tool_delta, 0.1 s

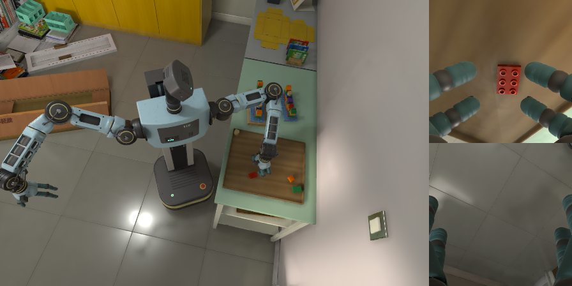R -720 1130 324, 0 100 0, 95 0 31, 112, tips 19 -66 131, 19 66 131, -19 66 131, -19 -66 131. L 322 1299 556, 0 100 0, 39 0 -92, 37, tips 19 27 111, 19 -27 111, -19 -27 111, -19 27 111. Base. Camera 1358, 5 88 48, 100 -5 0

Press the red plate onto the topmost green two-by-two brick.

R500500500 L482512503499500503499t500500500i500500500m500499500r500500500 B500500500
